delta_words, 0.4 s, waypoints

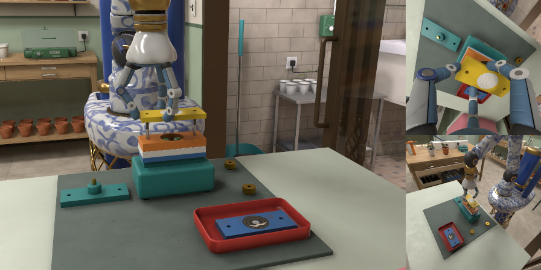R -91 195 757, 1 100 0, 96 -1 28, 56, tips 0 -34 146, 32 18 146, -32 18 146. Base. Camera 365, 0 30 95, 100 -1 0

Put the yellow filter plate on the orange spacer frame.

R down 11 tipaway 0 close 15t500511497i483491495m517492495 B500500500
